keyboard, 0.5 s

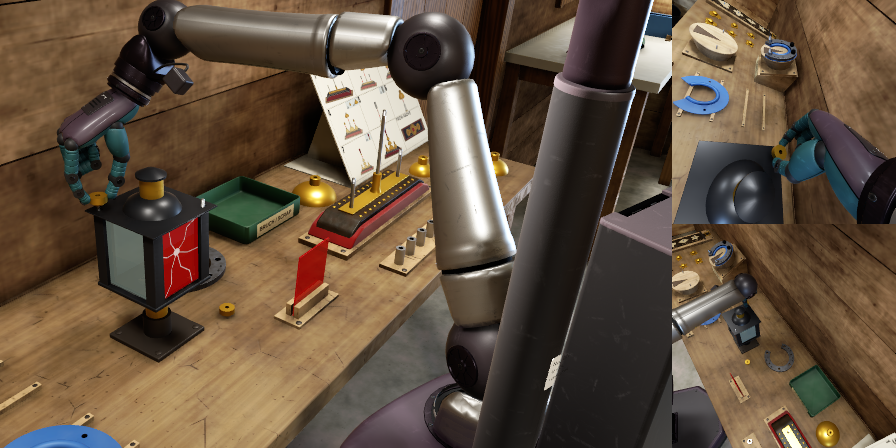R -288 425 857, 0 100 0, -84 0 -55, 10, tips 15 29 124, 16 63 125, 7 45 62, -10 43 56, -22 41 51. Camera 665, 4 46 89, 100 -8 0

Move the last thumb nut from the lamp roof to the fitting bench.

> d2 r51 s46 e15 x10 thumb 2 -1 0
